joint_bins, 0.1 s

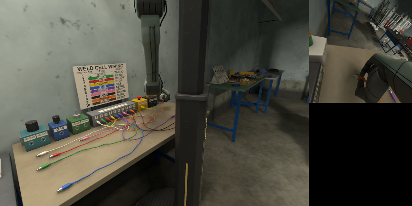R joints 68 15 85 -26 -92 81, 210 -524 63, 20 1 -98, -85 -49 -18, 1, tips 21 42 127, 25 69 130, 8 54 76, -13 52 68. Torso joints 774. Base. Camera -198 664 458, 36 -88 -30, -93 -37 -3

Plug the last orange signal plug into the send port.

129 128 127 137 133 107 1 128 128 128 128 128 128 128 128 128 128 128 128 128 128 128 128
